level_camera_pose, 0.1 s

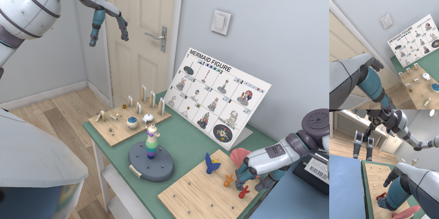R 296 527 345, -7 100 -1, -100 -7 -5, 23, tips 22 28 153, 22 88 154, 9 55 92. L -195 280 807, 0 100 0, -74 0 -67, 119, tips 21 14 152, 30 -130 154, 6 -130 154. Camera 609, 5 60 80, 100 -8 0
R574632336493600499400493495023t500500500i500500500m500500500 L451570452500600500426500433119t500500500i500500500m500500500

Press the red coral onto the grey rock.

R574636338493600499400493495023i500501500m500500499
